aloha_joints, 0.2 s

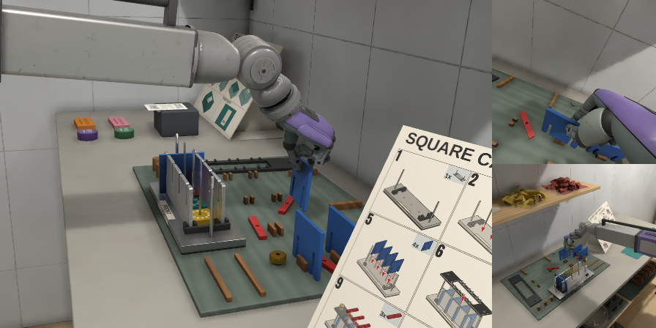R joints 4 84 214 10 -45 13, 867 2 932, 8 29 -95, 97 -26 0, 0, tips 17 45 122, 17 61 122, 6 37 82, -8 28 64, -17 31 56. Torso joints 690. Base. Camera 373 -748 1229, 43 84 -32, 90 -44 4
[0.061, 1.469, 0.214, 0.166, -0.778, 0.222, 0.00, 0.017, 0.045, 0.122, 0.017, 0.061, 0.122, 0.006, 0.037, 0.082, -0.008, 0.028, 0.064, -0.017, 0.031, 0.056, 0.690, 0.000, 0.000, 0.000]

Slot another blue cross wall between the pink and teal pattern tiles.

[0.005, 1.492, 0.189, -0.033, -0.789, 0.522, 0.00, 0.018, 0.066, 0.111, 0.019, 0.043, 0.116, 0.007, 0.035, 0.080, -0.008, 0.028, 0.063, -0.016, 0.031, 0.057, 0.690, 0.000, 0.000, 0.000]
